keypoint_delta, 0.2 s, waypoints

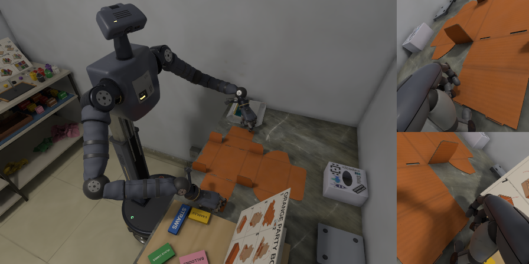R 33 962 569, 12 99 0, 99 -12 -2, 30, tips 16 16 107, 16 78 108, 6 43 74, -10 40 66, -21 39 60. L 259 962 1086, 4 99 -11, -37 12 92, 30, tips 16 -16 107, 16 -77 107, 6 -44 74, -10 -40 66, -21 -39 60. Base. Camera 1875, -2 67 74, 100 3 0

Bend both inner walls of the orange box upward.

R502516501497500502505498497t500500500m500500500r500500500l500499500 L496516495502500505499499495t500501499i500500500m500500500r500500500l500500500 B500500500
